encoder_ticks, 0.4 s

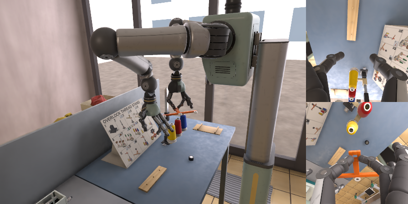R joints 102 4 -109 127 -68 -1 -12, 311 7 312, 0 0 -100, -74 -67 0, 9, tips 0 -16 143, 23 78 145, 0 11 144, -23 78 145. L joints 96 43 -122 131 -66 -14 -6, 357 202 246, 0 0 -100, 100 1 0, 54, tips 0 37 145, 23 -102 129, 0 -35 147, -23 -103 129. Torso joints 930. Base. Camera -131 943 701, 51 -80 -33, -85 -52 -5
3213,2098,804,3493,1273,2035,1911,9,0,-16,143,23,78,145,0,11,144,-23,78,145,3139,2540,661,3537,1299,1885,1976,54,0,37,145,23,-102,129,0,-35,147,-23,-103,129,930,0,0,2048

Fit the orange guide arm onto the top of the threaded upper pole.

3288,2188,802,3490,1285,2109,1624,0,0,4,133,23,78,145,0,-17,127,-23,78,145,3138,2540,660,3536,1300,1883,1975,54,0,37,145,23,-103,130,0,-35,147,-23,-103,129,931,0,0,2048
